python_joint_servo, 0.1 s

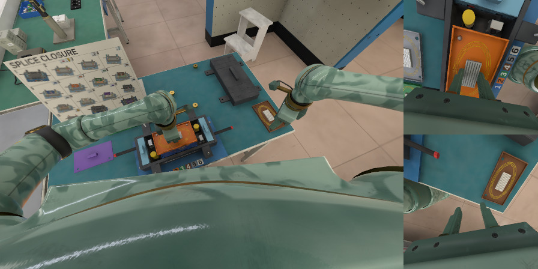R joints 69 74 -89 127 96 -90 31, 335 -324 146, 1 0 -100, 77 -64 1, 42. L joints 51 29 -77 116 93 -119 46, 334 86 98, 0 0 -100, -97 -26 0, 31. Torso joints 401. Base. Camera 104 -6 614, 40 -4 -92, -10 -99 0
right.servo_j([1.208, 1.297, -1.550, 2.212, 1.679, -1.569, 0.547])
right.gripper.move(0.042)
left.servo_j([0.894, 0.500, -1.344, 2.017, 1.617, -2.082, 0.800])
left.gripper.move(0.031)
torso.move(0.401)
base.move(0.000, 0.000, 0.000)

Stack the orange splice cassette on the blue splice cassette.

left.servo_j([0.865, 0.496, -1.343, 1.991, 1.569, -2.053, 0.762])
left.gripper.move(0.021)
